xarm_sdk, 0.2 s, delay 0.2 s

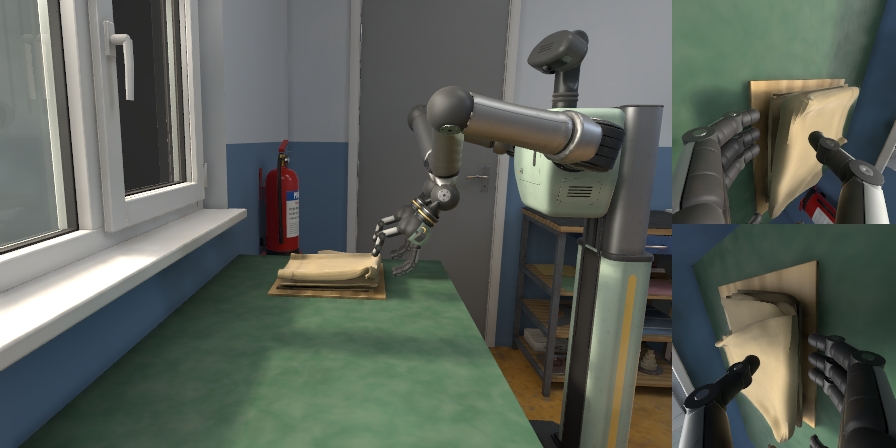R 520 -94 897, 63 0 -78, -78 1 -63, 56, tips 0 -37 145, 23 36 147, 0 36 146, -23 36 146. L 519 93 896, 63 0 -77, 77 -2 63, 56, tips 0 38 145, 23 -36 146, 0 -36 146, -23 -36 147. Base. Camera 562 1362 1227, 8 -98 -18, -100 -8 1
right.set_servo_cartesian([519.6, -93.6, 896.8, -140.8, 0.2, -90.4])
right.set_gripper_position(376)
right.move_thumb(0.0, -37.4, 144.7)
right.move_index(23.0, 35.9, 146.6)
right.move_middle(0.0, 36.1, 146.3)
right.move_ring(-23.0, 36.3, 146.5)
left.set_servo_cartesian([518.9, 92.9, 895.7, 140.7, -0.7, 89.4])
left.set_gripper_position(375)
left.move_thumb(0.0, 37.8, 144.8)
left.move_index(23.0, -35.9, 146.4)
left.move_middle(0.0, -35.6, 146.4)
left.move_ring(-23.0, -36.2, 146.7)
base.move(0.0, 0.0, 0.0)

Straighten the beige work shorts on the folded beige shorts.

right.set_servo_cartesian([506.9, -94.7, 897.6, -146.6, 0.2, -90.3])
right.set_gripper_position(378)
right.move_thumb(0.0, -37.3, 144.8)
right.move_index(23.0, 35.7, 146.6)
right.move_middle(0.0, 36.2, 146.2)
right.move_ring(-23.0, 36.5, 146.3)
left.set_servo_cartesian([506.4, 93.4, 896.7, 146.5, -0.5, 89.3])
left.set_gripper_position(374)
left.move_thumb(0.0, 37.5, 144.8)
left.move_index(23.0, -36.3, 146.3)
left.move_middle(0.0, -35.2, 146.3)
left.move_ring(-23.0, -36.1, 146.8)
